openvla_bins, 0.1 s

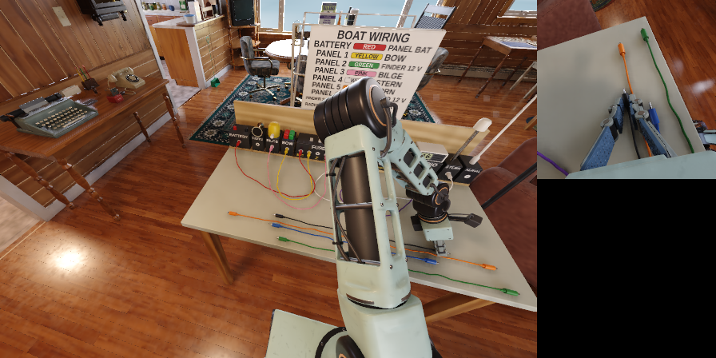R 552 222 639, 54 69 49, -26 69 -68, 13. Base. Camera 638, 0 -70 -71

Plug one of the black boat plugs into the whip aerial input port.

132 115 124 124 122 119 14 128 128 128
